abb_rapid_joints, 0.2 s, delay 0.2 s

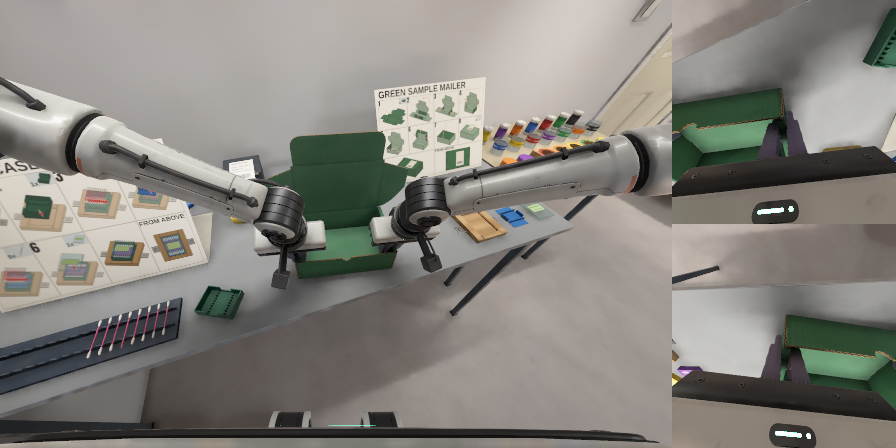R joints 104 32 -124 111 70 -56 80, 491 -130 20, 34 4 -94, -13 99 -1, 9. L joints 108 19 -126 113 72 -60 106, 463 93 28, 35 5 -93, -13 99 1, 10. Torso joints 308. Base. Head 0 48. Camera 146 0 496, 67 0 -74, 0 -100 0
T_ROB_R: MoveAbsJ [103.6,31.6,-123.7,110.6,69.6,-56.0,79.5], vmax, fine, tool0;
T_ROB_R: g_MoveTo 9.1;
T_ROB_L: MoveAbsJ [107.9,19.4,-126.0,112.6,71.9,-60.4,105.9], vmax, fine, tool0;
T_ROB_L: g_MoveTo 9.6;
Set_torso [307.7];
Set_base [0.0,0.0,0.0];
Set_head [0.0,47.9];

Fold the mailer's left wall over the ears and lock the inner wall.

T_ROB_R: MoveAbsJ [103.6,31.5,-123.6,110.5,69.8,-55.8,79.3], vmax, fine, tool0;
T_ROB_R: g_MoveTo 7.7;
T_ROB_L: MoveAbsJ [106.2,19.1,-126.8,111.1,70.9,-59.1,105.6], vmax, fine, tool0;
T_ROB_L: g_MoveTo 7.9;
Set_torso [306.7];
Set_base [0.1,-0.1,0.0];
